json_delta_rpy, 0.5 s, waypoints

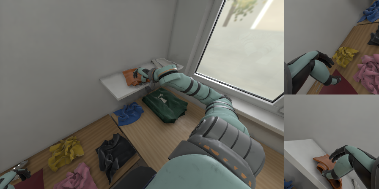R 419 -326 1252, 53 0 -85, 85 0 53, 37, tips 12 15 105, 18 64 105, 3 63 105. L 373 241 1053, 0 0 -100, -98 20 0, 36, tips 13 -15 104, 17 -64 105, 3 -63 105. Base. Head -40 40. Camera 64 -55 1532, 58 -49 -65, -64 -77 1

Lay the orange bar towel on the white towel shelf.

{"right": {"position": {"x": -35.4, "y": -13.1, "z": 16.9}, "rotation": {"roll": 0.3, "pitch": 11.3, "yaw": -0.7}, "grip": 0.46, "thumb": {"thumb_x": 0.1, "thumb_y": 0.1, "thumb_z": -0.2}, "middle": {"middle_x": 0.1, "middle_y": 1.0, "middle_z": -0.5}}, "left": {"position": {"x": -0.1, "y": 0.0, "z": 0.2}, "thumb": {"thumb_x": 0.1, "thumb_y": 0.1, "thumb_z": 0.0}, "middle": {"middle_x": 0.0, "middle_y": -0.1, "middle_z": 0.0}}, "base": {"forward": -0.1, "left": 0.0, "turn_left": 0.0}, "head": {"pan": 0.1, "tilt": 0.0}}
